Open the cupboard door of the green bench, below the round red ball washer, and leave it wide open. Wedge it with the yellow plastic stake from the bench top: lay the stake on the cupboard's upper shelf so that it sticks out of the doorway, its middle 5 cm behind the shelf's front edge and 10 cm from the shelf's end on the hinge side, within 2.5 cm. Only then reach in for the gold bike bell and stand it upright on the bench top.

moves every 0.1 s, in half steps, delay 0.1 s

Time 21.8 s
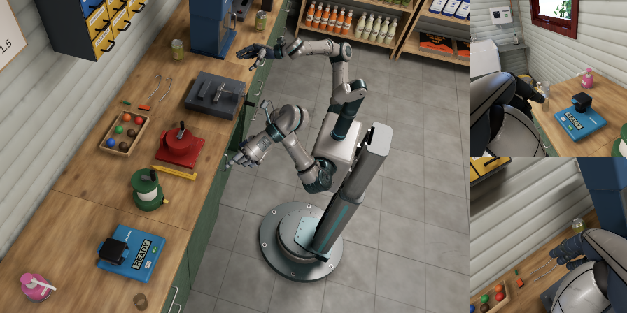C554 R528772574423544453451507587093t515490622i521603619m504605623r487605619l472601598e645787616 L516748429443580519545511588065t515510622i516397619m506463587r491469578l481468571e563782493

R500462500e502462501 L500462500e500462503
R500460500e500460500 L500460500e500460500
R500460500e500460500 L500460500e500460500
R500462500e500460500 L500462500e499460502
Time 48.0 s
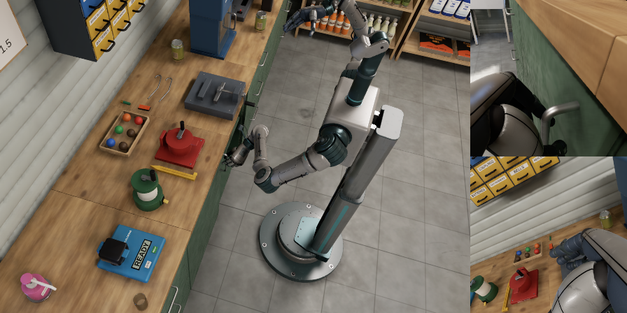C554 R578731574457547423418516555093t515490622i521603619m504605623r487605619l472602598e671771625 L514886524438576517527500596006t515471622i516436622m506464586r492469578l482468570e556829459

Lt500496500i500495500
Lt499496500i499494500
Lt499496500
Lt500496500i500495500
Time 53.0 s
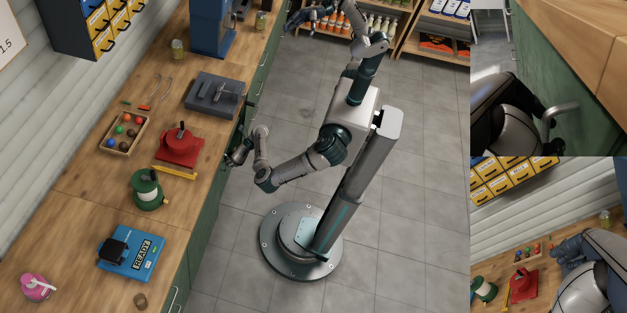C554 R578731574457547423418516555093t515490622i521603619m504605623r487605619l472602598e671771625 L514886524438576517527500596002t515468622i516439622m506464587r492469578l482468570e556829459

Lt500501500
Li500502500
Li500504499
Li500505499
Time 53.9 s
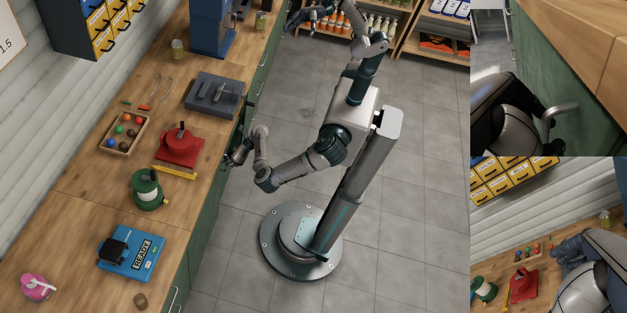C554 R578731574457547423418516555093t515490622i521603619m504605623r487605619l472602598e671771625 L514886524438576517527500596003t515469622i516438622m506464587r492469578l482468570e556829459

hold
Li500502500
Li500505499
Li501505499
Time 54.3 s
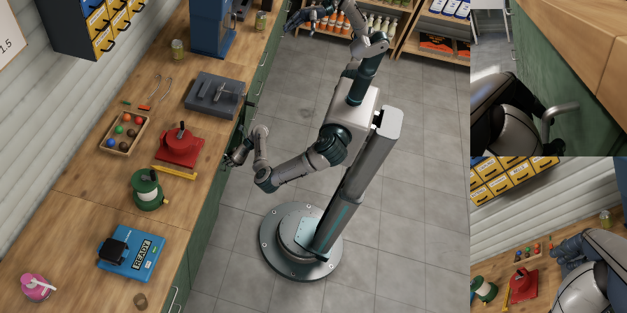C554 R578731574457547423418516555093t515490622i521603619m504605623r487605619l472602598e671771625 L514886524438576517527500596005t515469622i515435623m506464587r492469578l482468570e556829459

Li500504499
Li500498500
Li499496501
hold
hold
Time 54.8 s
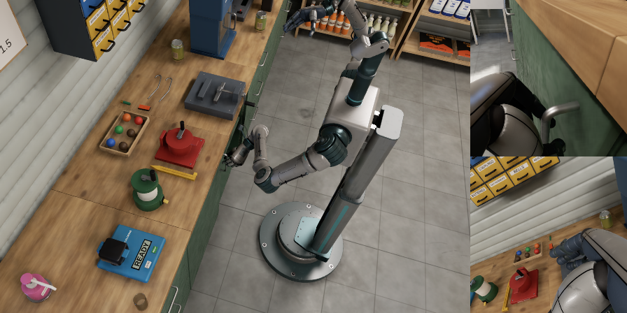C554 R578731574457547423418516555093t515490622i521603619m504605623r487605619l472602598e671771625 L514886524438576517527500596003t515469622i516439622m506464587r492469578l482468570e556829459

Li500502500
Li500504499
Li501505499
hold
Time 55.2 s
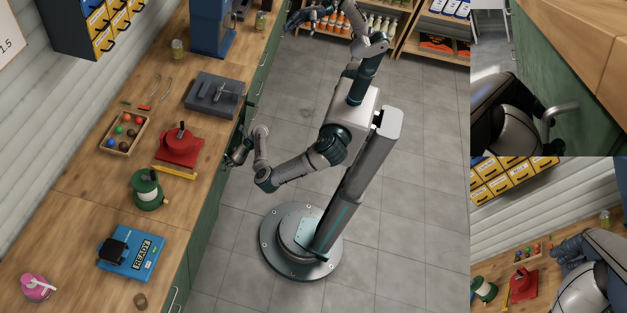C554 R578731574457547423418516555093t515490622i521603619m504605623r487605619l472602598e671771625 L514886524438576517527500596003t515469622i516438622m506464587r492469578l482468570e556829459

Li499497500
Li499496501
hold
Li499497501
Li500501500
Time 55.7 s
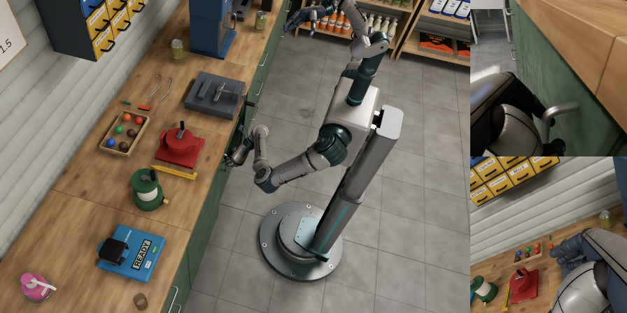C554 R578731574457547423418516555093t515490622i521603619m504605623r487605619l472602598e671771625 L514886524438576517527500596004t515469622i515436622m506464587r492469578l482468570e556829459

Li500504499
Li501505499
hold
Li499497500
Li499496501
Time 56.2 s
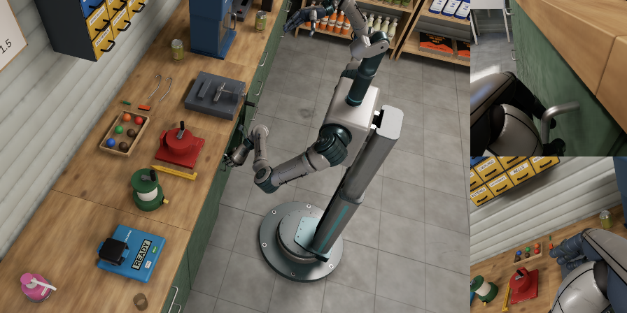C554 R578731574457547423418516555093t515490622i521603619m504605623r487605619l472602598e671771625 L514886524438576517527500596002t515469622i516440622m506464587r492469578l482468570e556829459

hold
Li499498500
Li500501500
Li500502500
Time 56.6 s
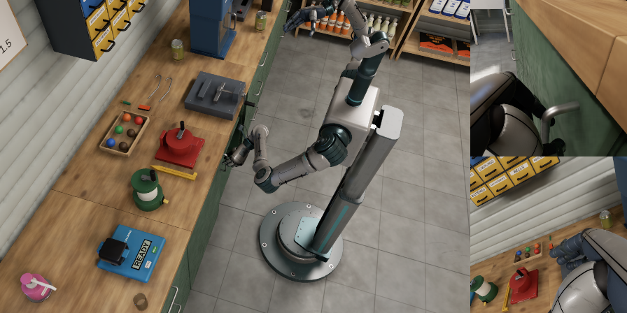C554 R578731574457547423418516555093t515490622i521603619m504605623r487605619l472602598e671771625 L514886524438576517527500596004t515469622i515436622m506464587r492469578l482468570e556829459

Li500500501
Li500502500
Li501504499
Li501505499
hold
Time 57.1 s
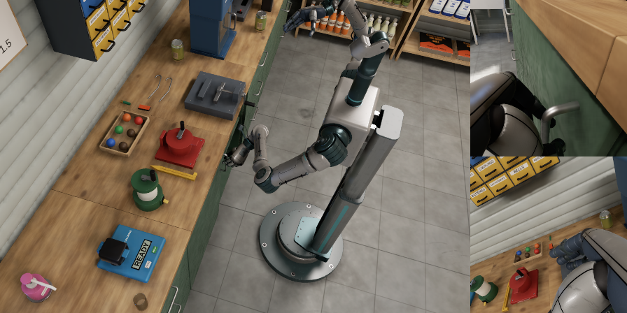C554 R578731574457547423418516555093t515490622i521603619m504605623r487605619l472602598e671771625 L514886524438576517527500596003t515469622i516439622m506464587r492469578l482468570e556829459

Li499496501
Lt501492500i503507498
Lt504480495i504511496
Li504511497
Lt503485495i502509496
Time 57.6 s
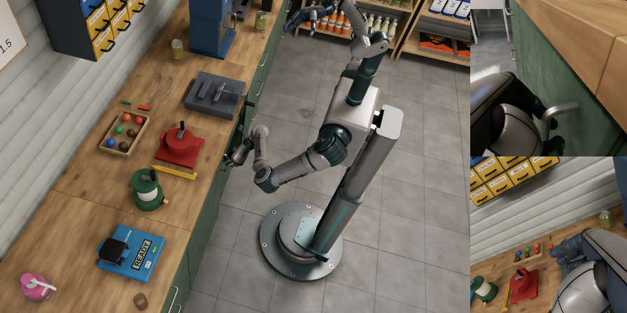C554 R578731574457547423418516555093t515490622i521603619m504605623r487605619l472602598e671771625 L514886524438576517527500596000t515466622i518443621m506464587r492469578l482468570e556829459

Lt502485495i500507497
Lt501489496
Lt501490496
Lt501491496
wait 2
L508500496500502500500
L515500493500504500500
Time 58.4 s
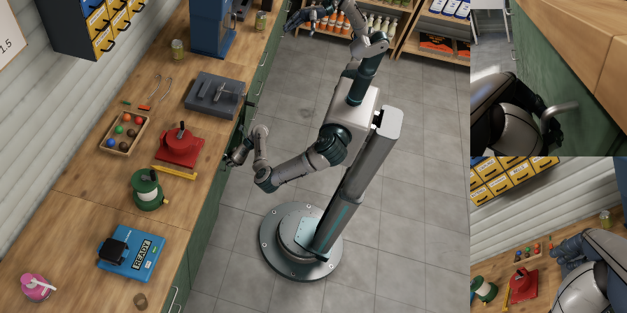C554 R578731574457547423418516555093t515490622i521603619m504605623r487605619l472602598e671771625 L514886524438576517527500596000t518458621i521448619m506464587r492469578l482468570e555829459

L521500491501506498500t501488495
L531500485501508498500t500481490
L541500480500508500500i500509496
L542500479500510500500i500508497e505502472
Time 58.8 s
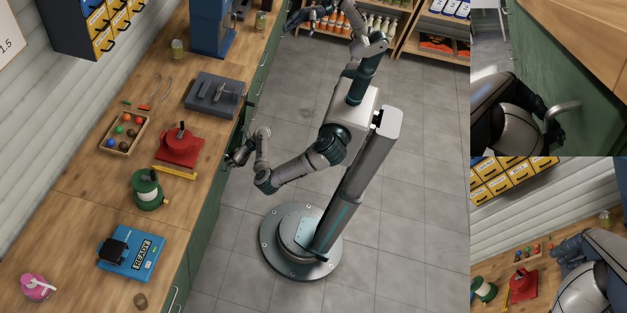C554 R578731575457547423418516555093t515490622i521603619m504605623r487605619l472602598e671771625 L517886523439577520531500595000t519458621i521449619m506464587r492469578l482468570e555828456

L532500483500510500500i499508497
L523502489500506500500
L511502495i499509496
hold
